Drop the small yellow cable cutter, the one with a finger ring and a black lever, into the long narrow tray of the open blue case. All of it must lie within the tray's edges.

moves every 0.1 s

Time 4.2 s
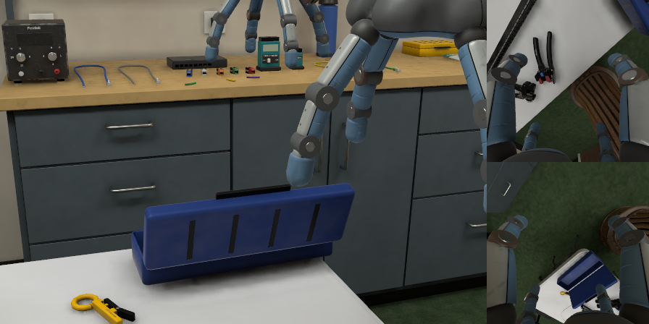C517 R512532526500600500531500405195t500390679i609500679m500609679r391500679e576488448 L540538378500600500469500595195t500610679i610500679m500390679r390500679e631454427

R501499499 L501499499
R499500494500502500500t500506500i494500500m500494500r506500500
R496501485500505500500t500512500i489500500m500489500r511500500
R491503473500508500500i489500500m500489500r511500500
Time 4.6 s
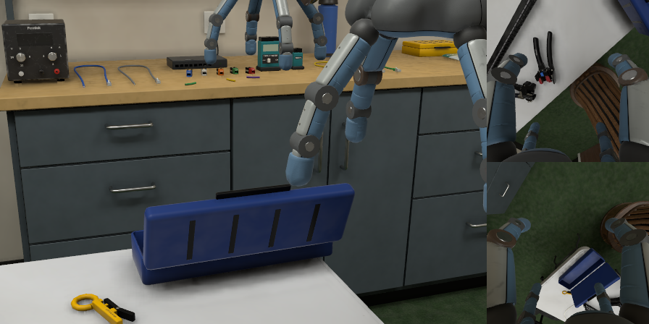C517 R510533522500600500526500403182t500399679i601500679m500601679r399500679e577488447 L540538378500600500469500595195t500610679i610500679m500390679r390500679e631454427

R487505463500511500500t500509500i489500500m500489500r511500500
R484507457500514500500t500506500i489500500m500489500r511500500e503498477
R483508454500516500500t500505500i489500500m500489500r511500500e503498476
R482507453500517500500t500505500i489500500m500489500r511500500e509502487
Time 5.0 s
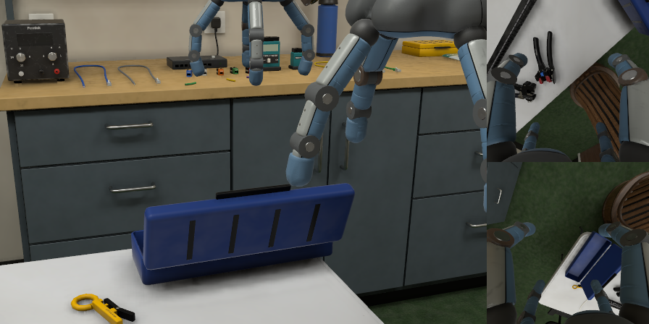C517 R503537503500600500504500400161t500407679i588500679m500588679r412500679e580488438 L540538378500600500469500595195t500610679i610500679m500390679r390500679e631454427

R483507454500518500500t500507500i489500500m500489500r511500500e515506500
R484507456499518500500t500508500i489500500m500489500r511500500e514506506
R485507458499518501500t500508500i489500500m500489500r511500500e509504503
R485506459499518501500t500508500i489500500m500489500r511500500e505502502
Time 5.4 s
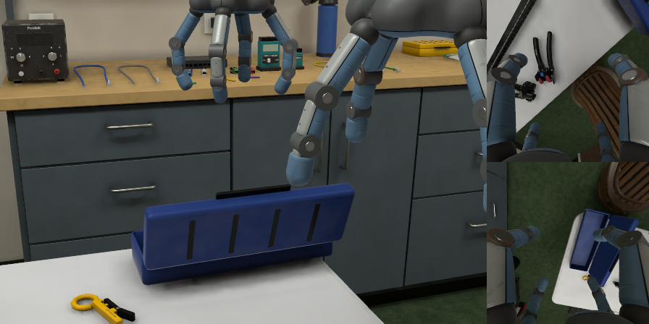C517 R495540484500600501476501403139t500417679i575500679m500575679r425500679e587491439 L540538378500600500469500595195t500610679i610500679m500390679r390500679e631454428

R485506458499518500500t500509500i489500500m500489500r511500500e502501502
R486506459499518500500t500509500i488500500m500488500r512500500e499500501
R486506460499518501500t500509500i488500500m500488500r512500500e497499498
R485506461499518501500t500509500i488500500m500488500r512500500e495498498
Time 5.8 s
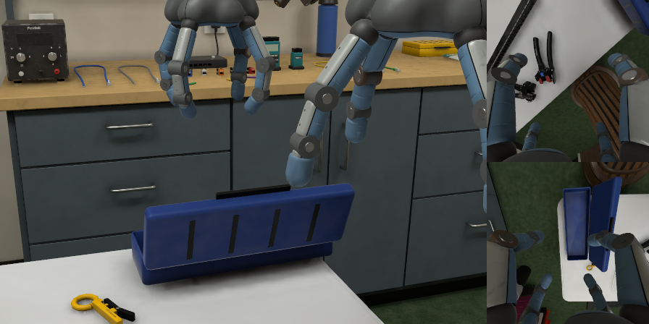C517 R489543466500600501450501413115t500428679i562500679m500562679r438500679e588491439 L540538378500600500469500595195t500610679i610500679m500390679r390500679e631454427

R485506461499518501500t500511500i487500500m500487500r513500500e493497499
R486506462499518500500t500512500i487500500m500487500r513500500e492497499
R486507462500518500500t500512500i494500500m500494500r506500500e491496498
R485509462500518501500t500513500i494500500m500494500r506500500e489495494
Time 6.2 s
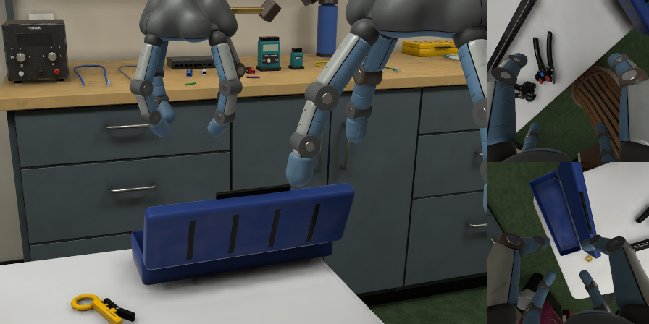C517 R482547450501600501428501430088t500442679i550500679m500550679r450500679e585490438 L540538378500600500469500595195t500610679i610500679m500390679r390500679e631454428

R485510462499518501500t500513500e488494493
R484511462499518501500t500502499i494500499m500494499r506500499e486494497
R484513464500518501500t500505498i489500497m500489497r511500497e484493498
R483516466500518501500t500502499i498500499m500498499r502500499e482491495
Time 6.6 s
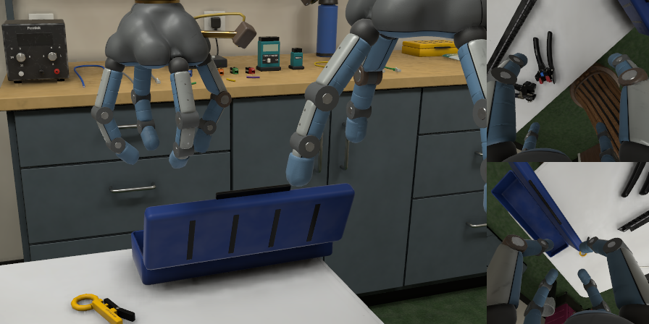C517 R474553433500600501412501453072t500450678i542500678m500542678r458500678e580487436 L540538378500600500469500595195t500610679i610500679m500390679r390500679e631454428

R482519467499518501500t500508499i495500498m500495498r505500498e480488491
R481524468499518501500t500500501i505500501m500505501r495500501e477485488
R479529470499518501500t500499501i502500501m500502501r498500501e473482486
R480530475500516501500t500499501i505500502m500505502r495500502
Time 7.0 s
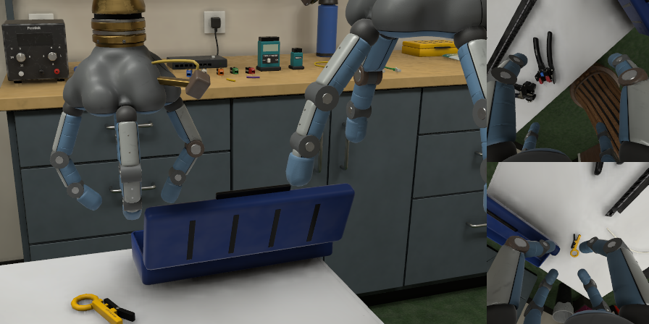C517 R465565420501600500402501479072t500453679i544500678m500544678r456500678e570481431 L540538378500600500469500595195t500610679i610500679m500390679r390500679e631454428

R483529483500513501500i503500501m500503501r497500501
R487524490499510501500
R491518494499506502500
R496509497500503502500
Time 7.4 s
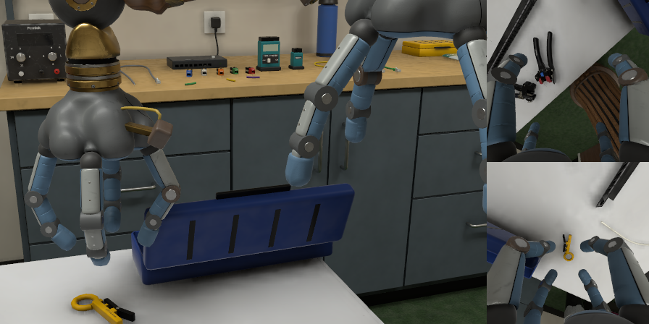C517 R460575416500600500400500492073t500454679i546500679m500546679r454500679e559474428 L540538378500600500469500595195t500610679i610500679m500390679r390500679e631454428

R500502499
hold
hold
hold
hold
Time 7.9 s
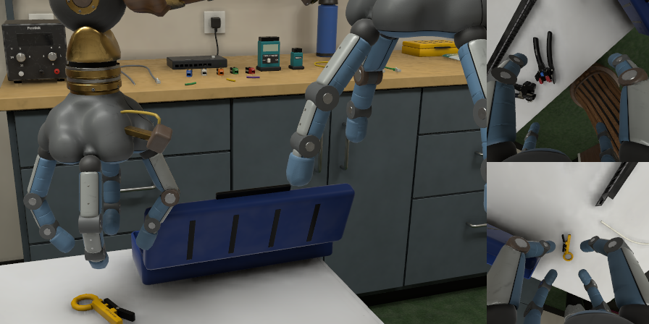C517 R459576416500600500400500492073t500454679i546500679m500546679r454500679e559473428 L540538378500600500469500595195t500610679i610500679m500390679r390500679e631454428

hold
R502498499
hold
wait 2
R502501500 L502502500
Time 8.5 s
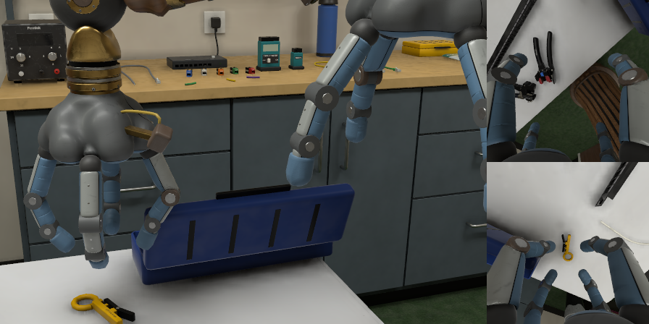C517 R460576416500600500400500492073t500454679i546500679m500546679r454500679e559474428 L540538378500600500469500595195t500610679i610500679m500390679r390500679e631454428

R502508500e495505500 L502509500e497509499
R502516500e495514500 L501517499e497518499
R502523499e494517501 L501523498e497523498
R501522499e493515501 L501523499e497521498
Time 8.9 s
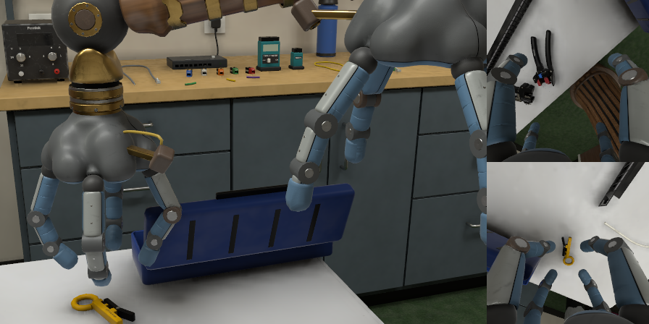C517 R460583416500600500400500492073t500454679i546500679m500546679r454500679e559479428 L540545378500600500469500595195t500610679i610500679m500390679r390500679e631460427

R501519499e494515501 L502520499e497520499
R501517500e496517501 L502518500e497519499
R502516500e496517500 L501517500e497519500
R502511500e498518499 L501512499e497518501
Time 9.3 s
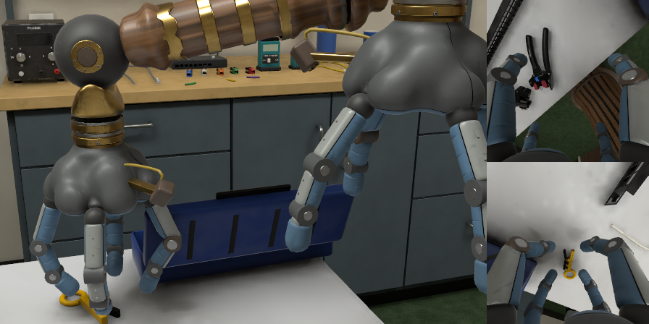C517 R460592416500600500400500492073t500454679i546500679m500546679r454500679e559487428 L540554378500600500469500595195t500610679i610500679m500390679r390500679e631468427

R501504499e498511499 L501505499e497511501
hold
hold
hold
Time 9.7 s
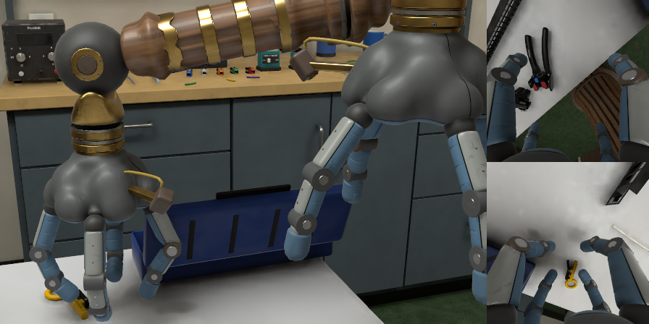C517 R460593416500600500400500492073t500454679i546500679m500546679r454500679e559491428 L540555378500600500469500595195t500610679i610500679m500390679r390500679e631471428

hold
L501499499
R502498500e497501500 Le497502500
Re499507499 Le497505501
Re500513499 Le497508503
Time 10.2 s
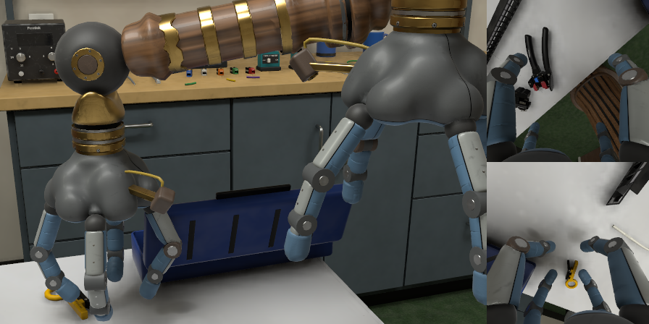C517 R460593416500600500400500492073t500454679i546500679m500546679r454500679e560493428 L540556378500600500469500595195t500610679i610500679m500390679r390500679e631472428

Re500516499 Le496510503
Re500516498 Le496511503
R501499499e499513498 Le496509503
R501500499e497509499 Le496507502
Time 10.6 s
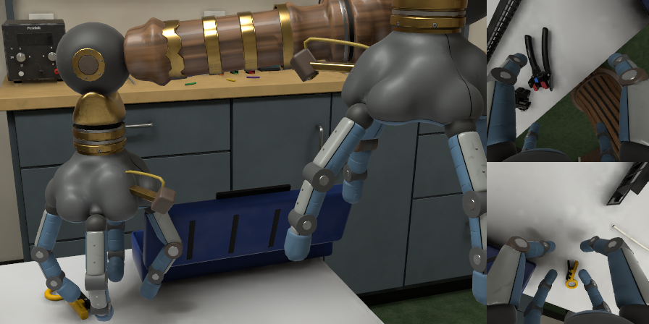C517 R460593416500600500400500492073t500454679i546500679m500546679r454500679e562501427 L540555378500600500469500595195t500610679i610500679m500390679r390500679e631476430

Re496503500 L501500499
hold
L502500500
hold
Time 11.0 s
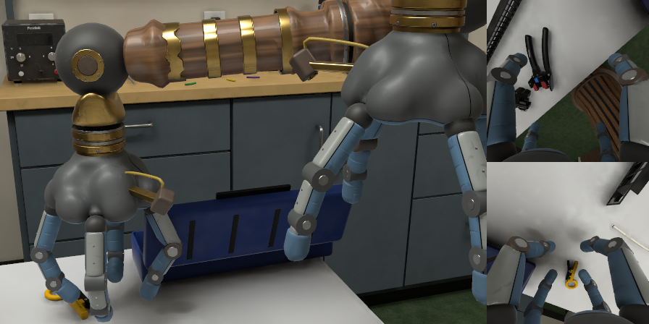C517 R460593416500600500400500492073t500454679i546500679m500546679r454500679e562502427 L540555378500600500469500595195t500610679i610500679m500390679r390500679e631477430

hold
R491500498500502500500t500501500i499500500m500499500r501500500
R481501498500504500500t500505500i495500500m500495500r505500500
R474500507500505500500
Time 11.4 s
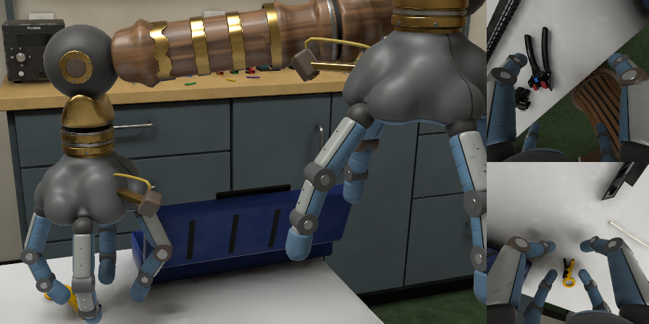C517 R455593415500600500400500495071t500455679i545500679m500545679r455500679e557498427 L540555378500600500469500595195t500610679i610500679m500390679r390500679e631477430

R474499517500506500500t500501500i498500500m500498500r502500500
R480496521500505500500t500504499i493500498m500493498r507500498
R490496518500503500500t500501500i499500500m500499500r501500500
R498497510t500504499i495500498m500495498r505500498
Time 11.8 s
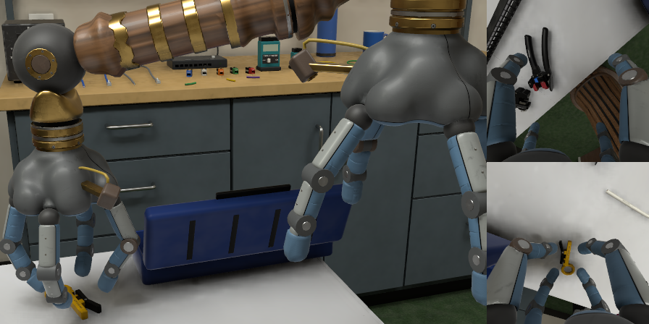C517 R446593423501600500400501502060t500459678i539500678m500539678r461500678e545489432 L540556378500600500469500595195t500610679i610500679m500390679r390500679e631477430

Rt500500501i501500501m500502501r498500501
R503498499500500501500
Ri502500501m500502501r498500501
hold
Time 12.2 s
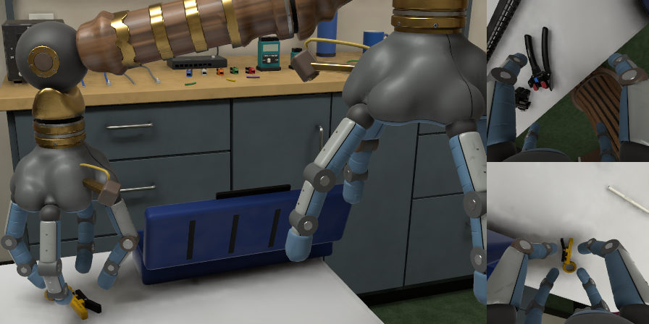C517 R446593424500600500400500502062t500459679i540500679m500541679r460500679e545490432 L540556378500600500469500595195t500610679i610500679m500390679r390500679e631477430

R501500500
R503509499
R506517499
R505517499
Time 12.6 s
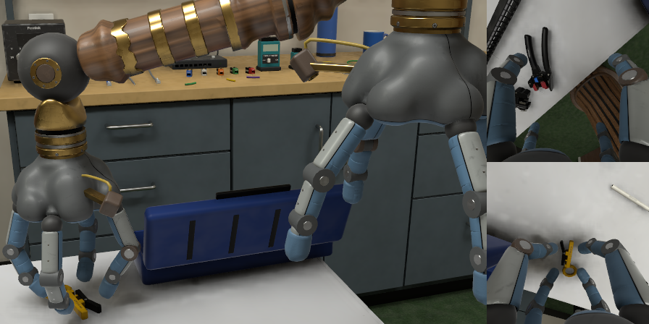C517 R447598423500600500400500502062t500459679i540500679m500541679r460500679e544488433 L540556378500600500469500595195t500610679i610500679m500390679r390500679e631477430

R503512500
hold
R503503499
hold
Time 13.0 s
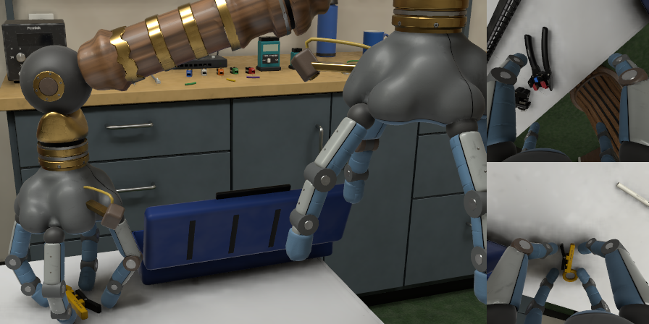C517 R447600423500600500400500502062t500459679i540500679m500540679r460500679e541486434 L541556378500600500469500595195t500610679i610500679m500390679r390500679e631477430

hold
R503502500t500503499i498500500m500498500r502500500
Rt500508499i493500500m500493500r507500500
Rt500512500i489500500m500489500r512500500
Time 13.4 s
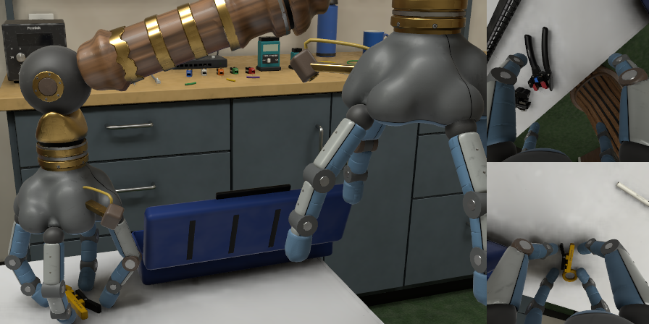C517 R446600423500600500400500502057t500462678i538500679m500539678r461500679e541486434 L540556378500600500469500595195t500610679i610500679m500390679r390500679e631477430

Rt500511500i489500500m500489500r511500500
Rt500511500i489500500m500489500r511500500
Rt500500499i498500499m500498499r502500499
R504502499t500502497i493500495m499495496r508500495
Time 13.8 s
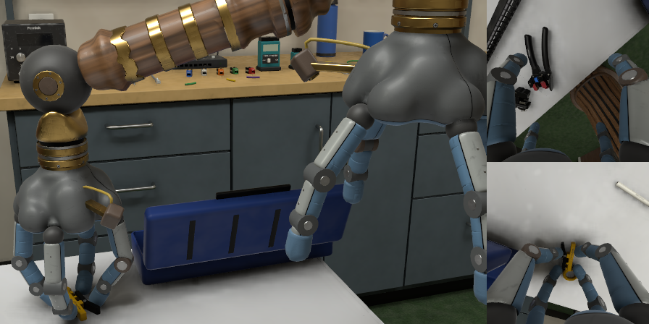C517 R446600423500600500400500502034t500473679i530500679m501527679r470500679e541486434 L540556378500600500469500595195t500610679i610500679m500390679r390500679e631477430

Rt500506495i486500492m499491494r514500492
Rt500508496i486499493m499490495r514500493
Rt500507497i487498494
Ri488496495r509502496
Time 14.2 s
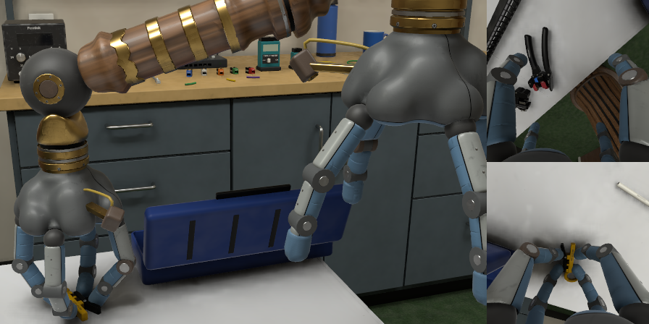C517 R447601423500600500400500502029t500475676i526502676m501524675r475498675e541486434 L540556378500600500469500595195t500610679i610500679m500390679r390500679e631477430

Rr508503497
Ri488495495
hold
hold
Ri488494494r508504496
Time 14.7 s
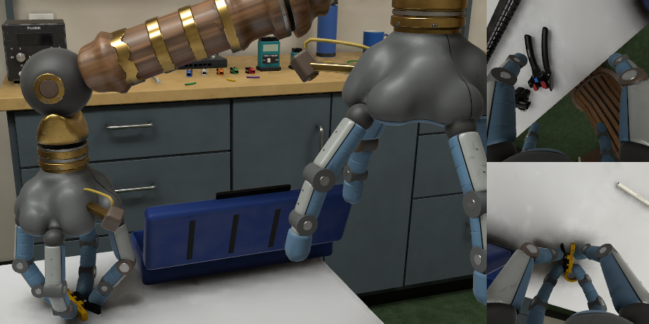C517 R447601423500600500400500502029t500475676i526502676m501524675r475498676e541486434 L540556378500600500469500595195t500610679i610500679m500390679r390500679e631477430

hold
Re496498507
hold
Rt500507497i488493494r508504496e496498508
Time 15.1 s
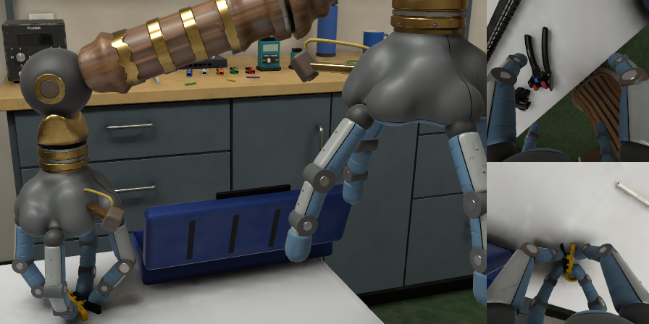C517 R447601423500600500400500502029t500475676i526501676m501524675r476498676e542487436 L540556378500600500469500595195t500610679i610500679m500390679r390500679e631477430

R503499500
R502496502
R499491504i487492494e497497506
R497482508500499500500
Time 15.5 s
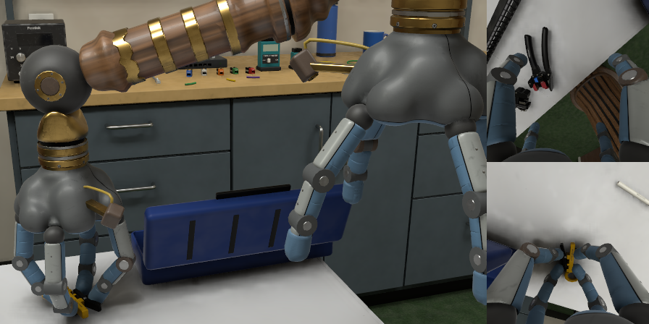C517 R446599424500600500400500502029t500475676i527501676m502524675r476498676e542488438 L540556378500600500469500595195t500610679i610500679m500390679r390500679e631477430

R497474514500496500500
R499469518500491500500t500506497i488499494m498491496r510502495
R504467521500486500500
R510469522500483500500
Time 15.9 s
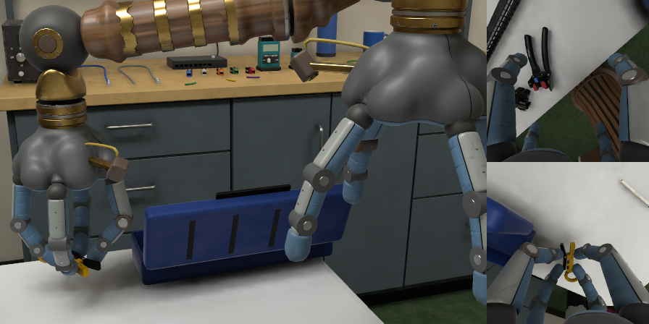C517 R445587432500600500401500489029t500475676i527502677m502523675r476498676e548494440 L540556378500600500469500595195t500610679i610500679m500390679r390500679e631477430

R515474522500481500500
R519479521501481500500
R523483520501482499500i488497495
R526487519500482499500
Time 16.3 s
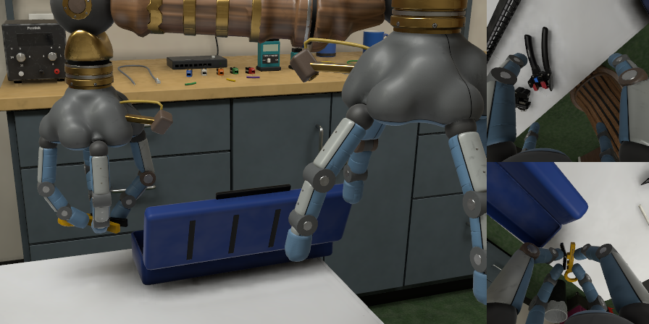C517 R453578441499600500407499463028t500475676i526502676m502523675r476498675e558503445 L540556378500600500469500595195t500610679i610500679m500390679r390500679e631477430

R528490518500482499500i489496495
R531494517501482499500
R532496516501482499500r509504496
R534498515500482499500
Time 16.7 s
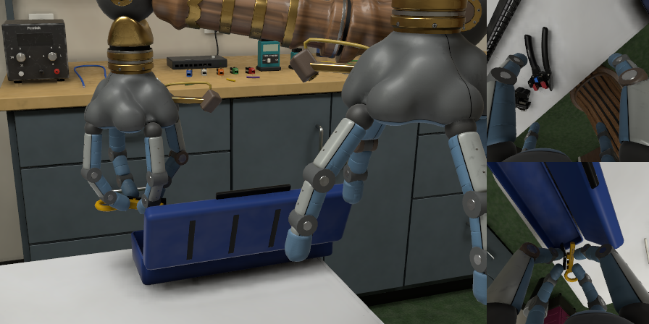C517 R465575449500600500421500439028t500475676i526502677m502523675r476498675e570512450 L540556378500600500469500595195t500610679i610500679m500390679r390500679e631477430

R535499515500482500500
R537501514500482500500
R539503513500482499500
R538504512500484499500i489495494r509504495
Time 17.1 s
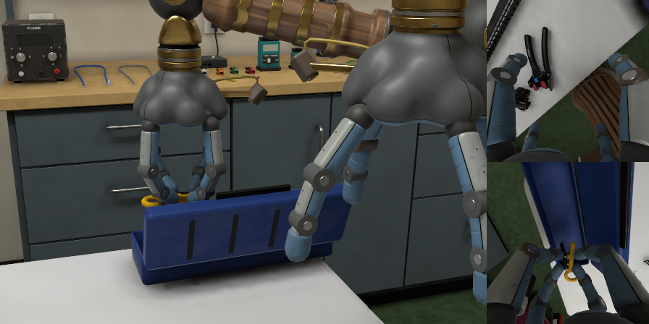C517 R481575456499600500441500419028t500475676i526502677m502523675r476498676e585519454 L540556378500600500469500595195t500610679i610500679m500390679r390500679e631477430

R535503510500486499500
R529502508501489499500
R521502507501492500500
R513501504500496500500
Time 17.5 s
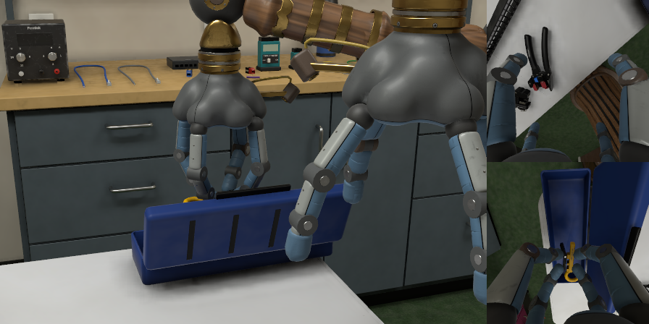C517 R493577460499600501456500410028t500475676i526502676m502523675r476498675e597522456 L540556378500600500469500595195t500610679i610500679m500390679r390500679e631477430

R506500501
hold
hold
R501508499i489494495r509505496
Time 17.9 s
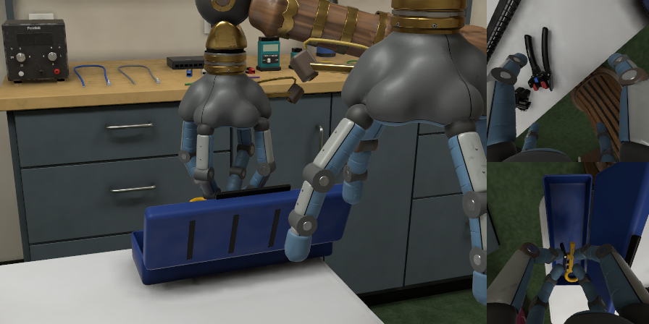C517 R494577460500600500457500410028t500475676i526502676m502523675r476498675e598522456 L540556378500600500469500595195t500610679i610500679m500390679r390500679e630477430

R502519499500499499500
R502528499
R501532498i488499494r509502495
R502527498
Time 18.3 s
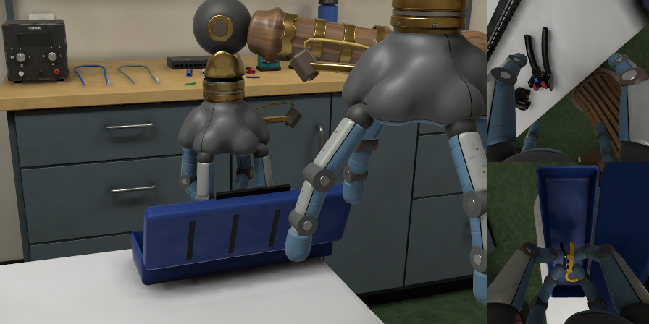C517 R494589460501600500457501410028t500475676i526501677m503523675r477498676e598522456 L540556378500600500469500595195t500610679i610500679m500390679r390500679e631477430

R502519499
R501511500t500506497
R501506500i489497495
hold
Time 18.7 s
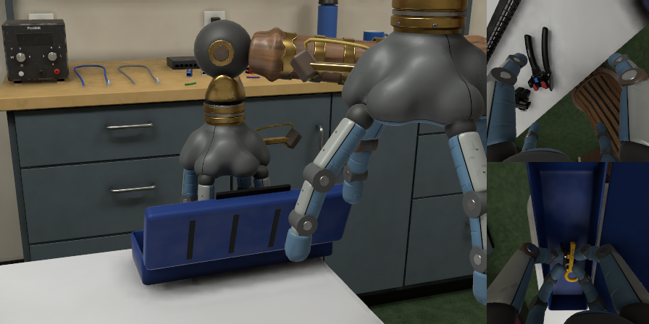C517 R495595460501600500457500410028t500475676i526503676m502523675r477497675e598523456 L540556378500600500469500595195t500610679i610500679m500390679r390500679e631477430

hold
hold
Rt500503499i494498498m499496498r504502498
Rt500499500i499500500m500499500r501500500
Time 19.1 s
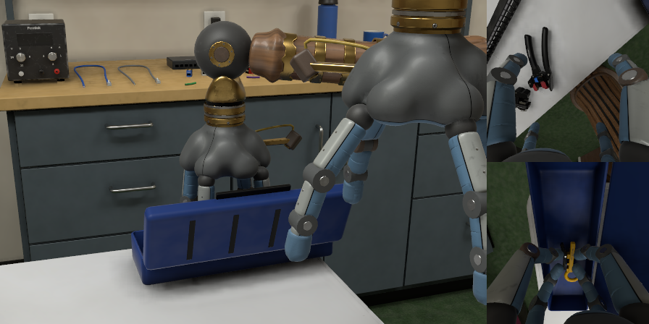C517 R494595460501600500457500410028t500475676i526503677m503523675r477497675e599523456 L540556378500600500469500595195t500610679i610500679m500390679r390500679e631477430

Ri501500500m500501500r499500500
Rt500498500i501500500m500502500r498500500
hold
hold
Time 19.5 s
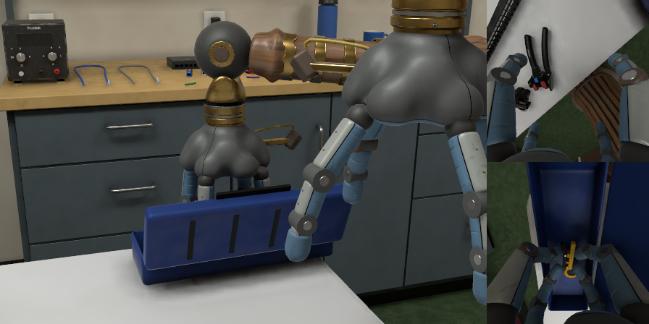C517 R495595460501600500457500410032t500473676i527503677m503525675r475497675e599523456 L540556378500600500469500595195t500610679i610500679m500390679r390500679e631477430

R502495499i500499499
R502489499
R501480499t500498501i502499501m499504502r497502502
R501470500t500496502i504499502m498505503r495502503
